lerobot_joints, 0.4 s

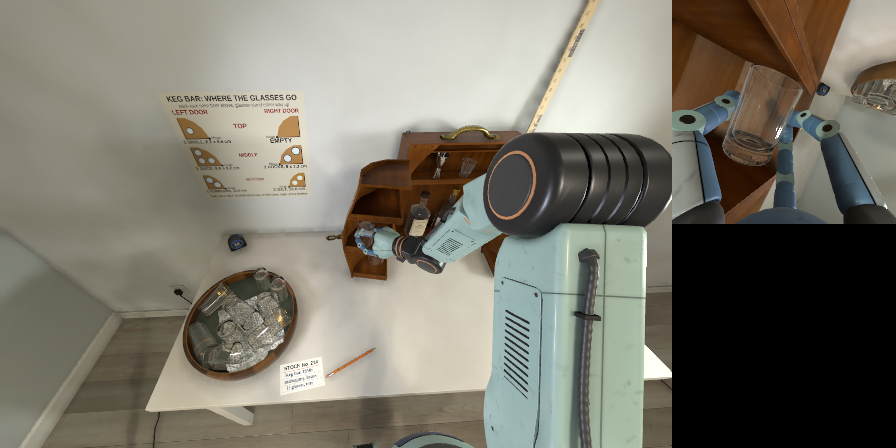R joints 7 30 122 -59 -51 -65, 568 99 242, 68 59 -44, -64 77 5, 37, tips 0 -60 147, 8 7 148, -7 6 147. Torso joints 306. Base. Head -3 43. Camera 53 206 784, 73 -4 -68, -5 -100 0
{"j1.pos": 6.8, "j2.pos": 29.9, "j3.pos": 122.2, "j4.pos": -59.5, "j5.pos": -51.2, "j6.pos": -65.2, "grip.pos": 26, "thumb_x.pos": 0.0, "thumb_y.pos": -59.9, "thumb_z.pos": 146.7, "index_x.pos": 8.3, "index_y.pos": 6.6, "index_z.pos": 148.1, "middle_x.pos": -6.9, "middle_y.pos": 6.3, "middle_z.pos": 147.3, "t1.pos": 305.8, "forward.pos": 0.0, "left.pos": 0.0, "turn_left.pos": 0.0, "pan.pos": -2.8, "tilt.pos": 42.9}

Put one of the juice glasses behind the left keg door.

{"j1.pos": 4.9, "j2.pos": 31.1, "j3.pos": 119.3, "j4.pos": -58.3, "j5.pos": -49.6, "j6.pos": -64.2, "grip.pos": 16, "thumb_x.pos": 0.0, "thumb_y.pos": -36.4, "thumb_z.pos": 145.6, "index_x.pos": -0.2, "index_y.pos": -7.5, "index_z.pos": 140.9, "middle_x.pos": 1.3, "middle_y.pos": -4.0, "middle_z.pos": 140.9, "t1.pos": 305.9, "forward.pos": 0.0, "left.pos": 0.0, "turn_left.pos": 0.0, "pan.pos": -2.9, "tilt.pos": 42.9}
